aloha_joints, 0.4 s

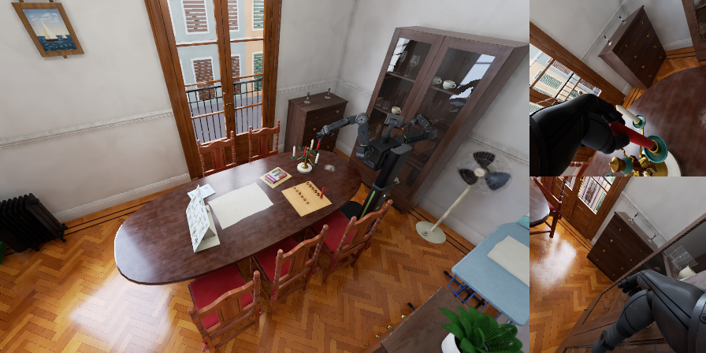R joints 59 134 -67 90 -43 61 133, 215 -645 343, 0 0 -100, 100 0 0, 81, tips 13 -10 103, 18 89 104, 3 90 105, -11 90 102, -24 88 86. L joints 160 -3 146 113 -112 -44 -102, 483 325 356, 5 5 -100, -91 41 -2, 13, tips 12 -27 105, 19 -53 105, 5 -52 105, -8 -36 47, -18 -35 43. Torso joints 704. Base. Camera -796 1778 1497, 63 -41 -66, -52 -85 3
[2.790, -0.054, 2.557, 1.973, -1.953, -0.773, -1.780, 0.16, 0.012, -0.027, 0.105, 0.019, -0.053, 0.105, 0.005, -0.052, 0.105, -0.008, -0.036, 0.047, -0.018, -0.035, 0.043, 1.022, 2.339, -1.175, 1.575, -0.747, 1.073, 2.329, 1.00, 0.013, -0.010, 0.103, 0.018, 0.089, 0.104, 0.003, 0.090, 0.105, -0.011, 0.090, 0.102, -0.024, 0.088, 0.086, 0.704, 0.000, 0.000, 0.000]

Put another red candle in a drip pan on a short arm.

[2.769, -0.048, 2.560, 1.964, -1.950, -0.771, -1.780, 0.00, 0.013, -0.042, 0.100, 0.019, -0.047, 0.103, 0.005, -0.045, 0.102, -0.008, -0.036, 0.047, -0.018, -0.034, 0.043, 1.022, 2.339, -1.175, 1.575, -0.747, 1.073, 2.328, 1.00, 0.013, -0.010, 0.103, 0.018, 0.089, 0.104, 0.003, 0.090, 0.105, -0.011, 0.090, 0.102, -0.024, 0.088, 0.086, 0.704, 0.000, 0.000, 0.000]
